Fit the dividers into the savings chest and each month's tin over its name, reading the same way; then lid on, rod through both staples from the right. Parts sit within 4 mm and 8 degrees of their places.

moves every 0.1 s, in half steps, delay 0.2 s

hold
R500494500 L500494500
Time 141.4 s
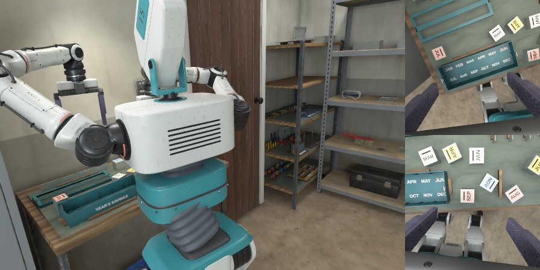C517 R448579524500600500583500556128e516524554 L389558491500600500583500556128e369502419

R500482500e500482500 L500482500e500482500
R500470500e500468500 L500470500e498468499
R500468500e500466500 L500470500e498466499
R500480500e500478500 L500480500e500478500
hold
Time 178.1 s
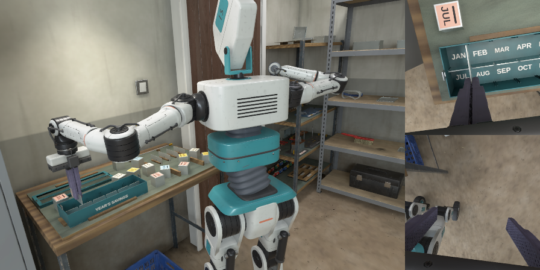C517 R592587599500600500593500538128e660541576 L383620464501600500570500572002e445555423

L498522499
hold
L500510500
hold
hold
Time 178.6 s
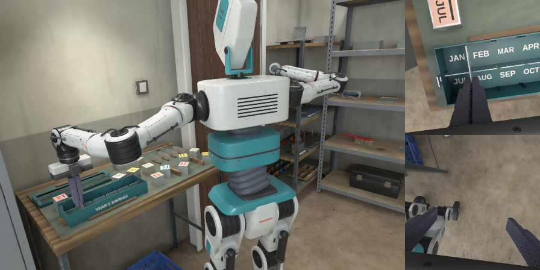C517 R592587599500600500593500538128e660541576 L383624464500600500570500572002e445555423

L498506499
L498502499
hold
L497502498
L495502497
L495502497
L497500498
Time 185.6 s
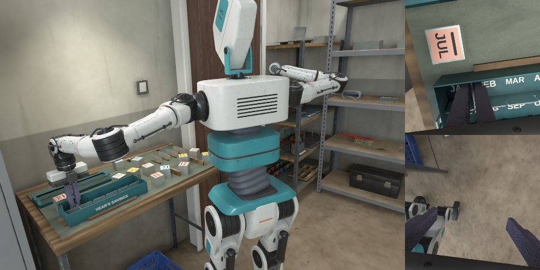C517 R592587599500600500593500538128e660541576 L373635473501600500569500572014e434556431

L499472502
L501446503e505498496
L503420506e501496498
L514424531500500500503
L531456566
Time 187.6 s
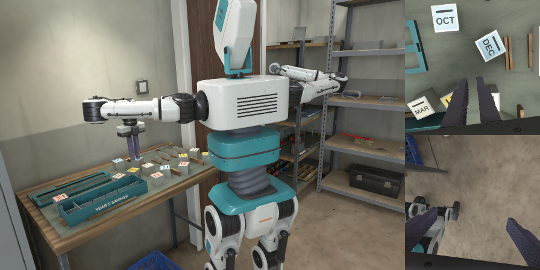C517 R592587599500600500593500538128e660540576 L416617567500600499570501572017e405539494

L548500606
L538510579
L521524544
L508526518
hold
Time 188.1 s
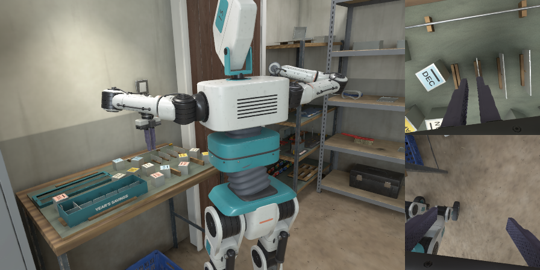C517 R592587600500600500593500538128e660541576 L428620591500600499570500572017e411538520

hold
L498500499
hold
L498512499
L499530497
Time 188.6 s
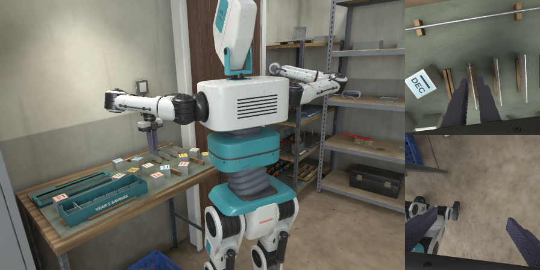C517 R592587599500600500593500538128e660541576 L428621592500600500570500572017e411539520

L501544498
L500546500
L498536499
L498516499
hold
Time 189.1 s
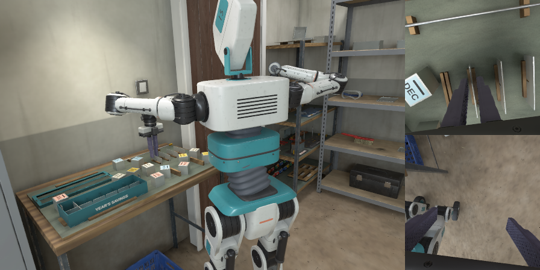C517 R592587599500600500593500538128e660541576 L428632591500600500570500572017e411543521

hold
L502498501500500500483
hold
L500500500
hold
hold
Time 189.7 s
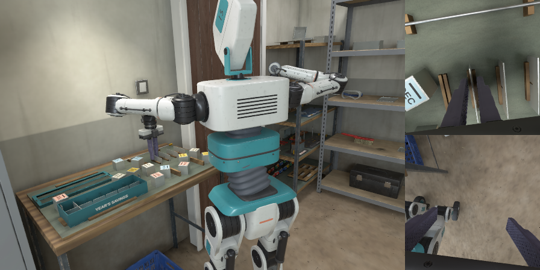C517 R592587599500600500593500538128e660541576 L428632591500600500570500571005e411544521

hold
hold
hold
hold
hold
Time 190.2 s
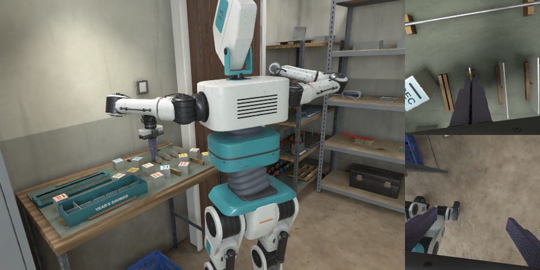C517 R592587599500600500593500538128e660541576 L428632591501600500570500572002e411544521

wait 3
L498498499
L498482499
L498460499
L497428494e496462486
L495410481500500500500
L481428448
L467462412
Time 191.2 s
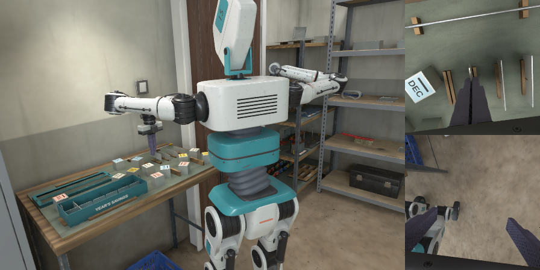C517 R592587599500600500593500538128e660541576 L427620590500600500570500572002e410537517

L457484390
L453494381
L453500377
L453500377
L453500377
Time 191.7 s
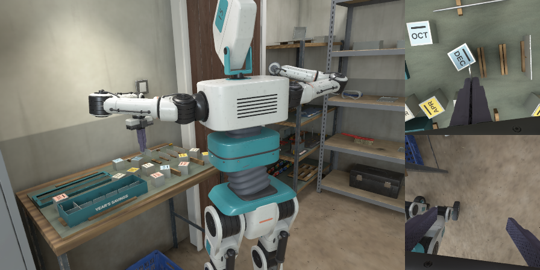C517 R592587599500600500593500538128e660541576 L416612560500600501570499572002e405540485

L453500377
L451500376
L451500376e551538394
L451502376e559540400
L453502377e563536414
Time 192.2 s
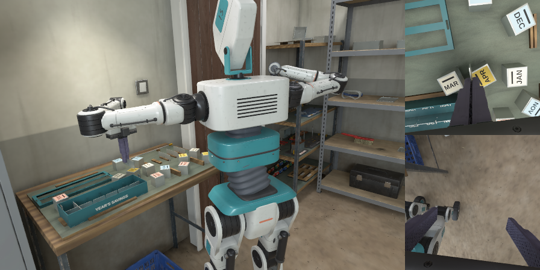C517 R592587599500600500593500538128e660541576 L403612526500600501570499572002e415549451

L452500374e565530427
L453498377
L453500381
L457500390e544484459
L466500418497500501500e529482473
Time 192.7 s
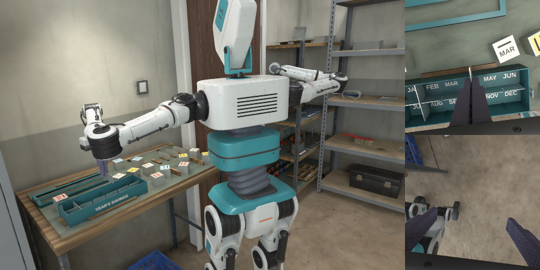C517 R592587599500600500593500538128e660540576 L392612495501600501570499572002e433557431

L479500451
L490502478
hold
hold
hold
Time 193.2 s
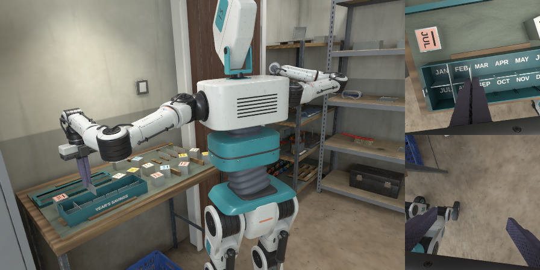C517 R592587599500600500593500538128e660541576 L385613480501600500570500572002e438554427

hold
L500522500
L500544500
L500548500
L500540500
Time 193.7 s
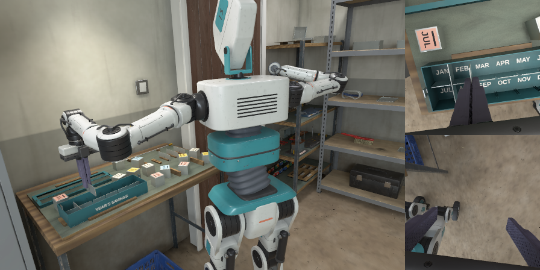C517 R592587599500600500593500538128e660541576 L385617480501600500570500572002e438554427

L500528500
L500518500
L500508500
hold
hold
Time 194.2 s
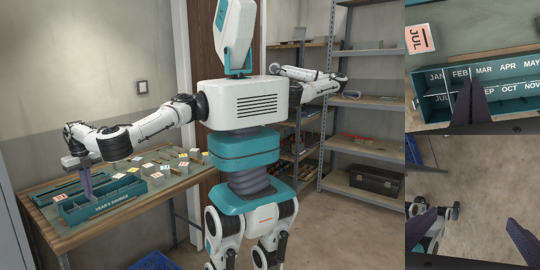C517 R592587599500600500593500538128e660541576 L385624480500600500570500572002e438555427

hold
hold
hold
L502504501
Le503508499
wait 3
L500504500
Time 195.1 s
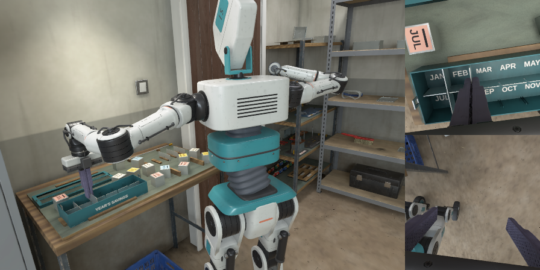C517 R592587599500600500593500538128e660541576 L385624480500600499570500572002e438555427

hold
L502504501
L503504502
L502504504
hold
R500500500
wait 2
L502512501
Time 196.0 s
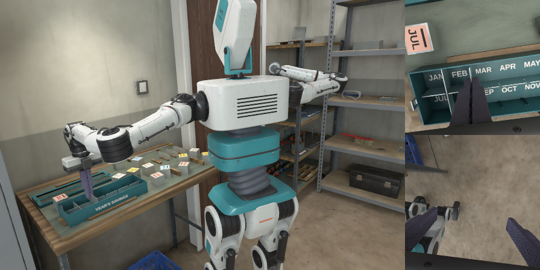C517 R592587599500600500593500538128e660541576 L386625480500600499570500572002e438555427

L500526500
L501532498
L498530499
L499518497
hold
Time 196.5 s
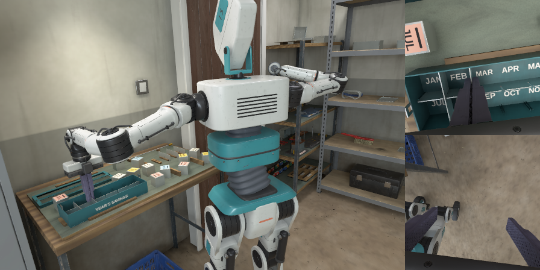C517 R592587599500600500593500538128e660541576 L385631480500600500570500572002e438556427

hold
L500502500500500500512
hold
hold
hold
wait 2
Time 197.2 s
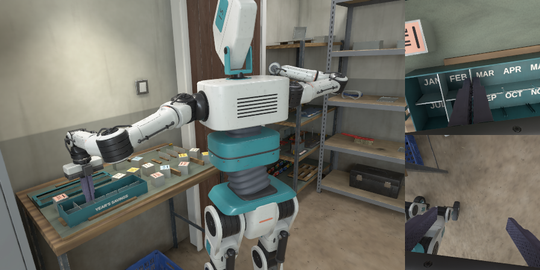C517 R592587599500600500593500538128e660541576 L386631480501600500570500572014e438556427

L500490500
L500472500e504502498
L502452508e500502500
L508432523e494496503
L521438549500500500503
